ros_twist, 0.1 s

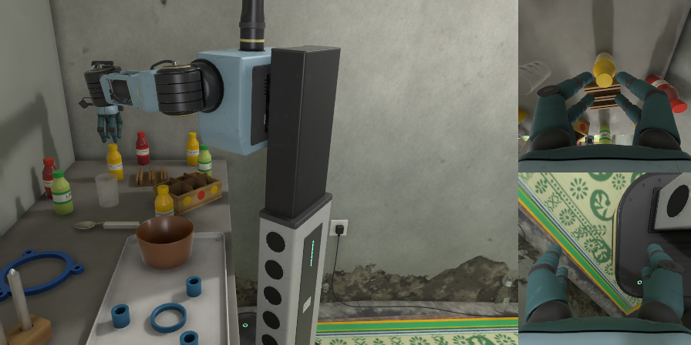R -9 -258 431, -25 0 -97, 0 100 0, 112, tips 19 -66 131, 19 66 131, -19 66 131, -19 -66 131. L 600 50 961, 0 0 -100, 63 -78 0, 31, tips 19 23 131, 19 -24 131, -19 -23 131, -19 24 131. Base. Camera -521 812 1359, 51 -77 -38, -83 -56 3

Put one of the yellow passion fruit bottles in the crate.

right_twist: {linear: {x: 0.000, y: 0.000, z: 0.000}, angular: {x: 0.00, y: 0.00, z: 0.00}}
right_gripper: {position: 0.112}
right_thumb: {thumb_x: 0.000, thumb_y: 0.000, thumb_z: 0.000}
right_index: {index_x: 0.000, index_y: 0.000, index_z: 0.000}
right_middle: {middle_x: 0.000, middle_y: 0.000, middle_z: 0.000}
right_ring: {ring_x: 0.000, ring_y: 0.000, ring_z: 0.000}
left_twist: {linear: {x: 0.005, y: -0.003, z: -0.097}, angular: {x: 0.00, y: 0.00, z: 0.00}}
left_gripper: {position: 0.025}
left_thumb: {thumb_x: -0.010, thumb_y: -0.059, thumb_z: 0.000}
left_index: {index_x: 0.000, index_y: 0.041, index_z: 0.011}
left_middle: {middle_x: 0.000, middle_y: 0.040, middle_z: 0.014}
left_ring: {ring_x: 0.000, ring_y: -0.049, ring_z: -0.001}
cmd_vel: {linear: {x: 0.000, y: 0.000}, angular: {z: 0.00}}
